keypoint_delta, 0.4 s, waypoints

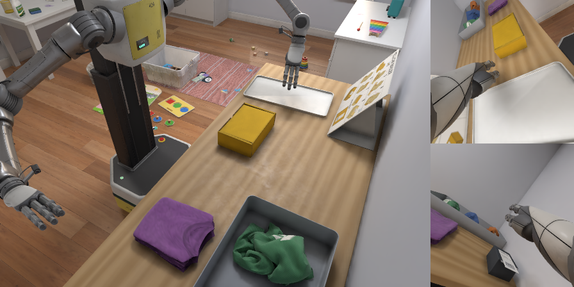R -423 704 435, 56 71 -43, 58 -70 -41, 39, tips 30 105 101, 29 155 105, 5 165 110, -19 156 105. L 351 740 1281, 4 98 20, 23 -21 95, 39, tips 30 -105 101, 29 -155 105, 5 -165 111, -19 -156 106. Base. Camera 1633, 0 68 73, 100 0 0

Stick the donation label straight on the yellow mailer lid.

R493499494496503500500497496t500500500 L500500500499502495501500504t500500501m500500500r500499499 B500500500
